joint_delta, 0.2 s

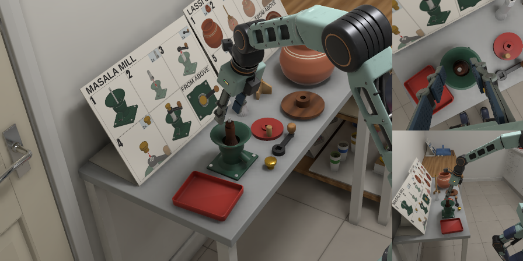R joints -7 26 -16 96 13 39 -15, 627 -47 182, 35 -1 -93, -1 -100 1, 49. Torso joints 328. Camera -358 805 1202, 62 -46 -64, -65 -75 -9

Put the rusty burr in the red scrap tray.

R509518511520511462488500
